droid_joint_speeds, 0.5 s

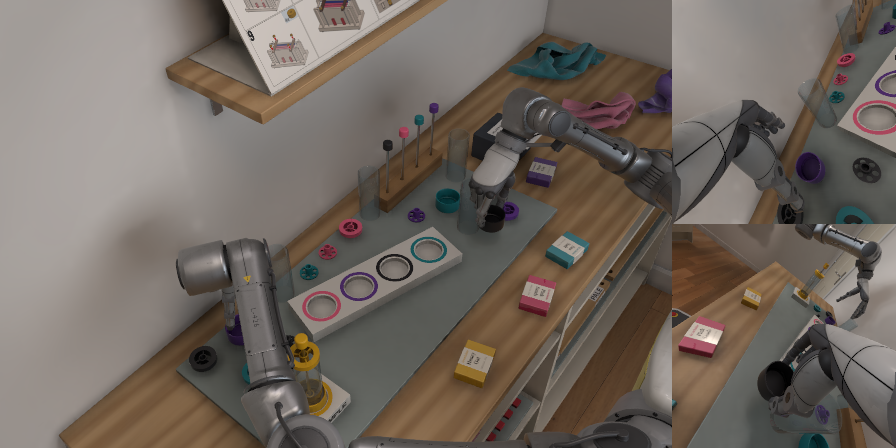R joints 39 57 -11 120 100 -93 -25, 540 -255 113, 0 0 -100, 11 99 0, 35, tips 13 14 134, 16 82 135, 7 48 68, -11 46 60. L joints 73 53 -53 77 86 -65 -4, 804 255 134, 0 0 -100, -77 64 -1, 104, tips 9 10 133, 25 -112 135, 7 -113 135, -11 -113 131. Torso joints 646. Base. Camera 93 701 1084, 50 -52 -69, -76 -64 -6

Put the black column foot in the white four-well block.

[0.36, -0.31, -0.41, -0.05, -0.58, 0.16, 0.73, 0.81, 0.000, 0.000, 0.000, 0.000, 0.000, 0.000, 0.000, 0.000, 0.000, 0.000, 0.000, 0.000, 0.00, 0.00, 0.00, 0.01, 0.00, 0.00, 0.00, 0.00, 0.000, 0.000, 0.000, 0.000, 0.000, 0.000, 0.000, 0.000, 0.000, 0.000, 0.000, 0.000, 0.000, 0.000, 0.000, 0.000]
